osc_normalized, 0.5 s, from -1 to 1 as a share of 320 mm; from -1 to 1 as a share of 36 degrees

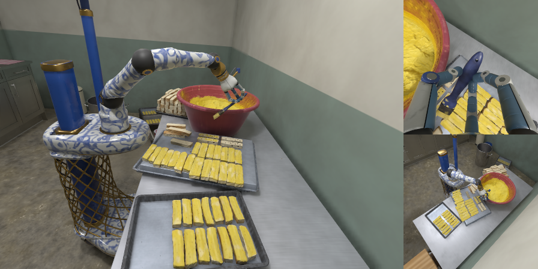R 718 36 1168, 65 13 -74, 9 -99 -10, 16, tips 0 -26 147, 7 8 142, -7 9 142. Base. Camera 455 -985 1489, 7 88 -47, 100 -4 7

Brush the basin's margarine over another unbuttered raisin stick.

[-0.013, 0.381, 0.169, 0.023, -0.013, 0.413, 0.99, 0.000, 0.000, 0.000, 0.000, 0.000, 0.000, 0.000, 0.000, 0.000, 0.000, 0.000, 0.000]
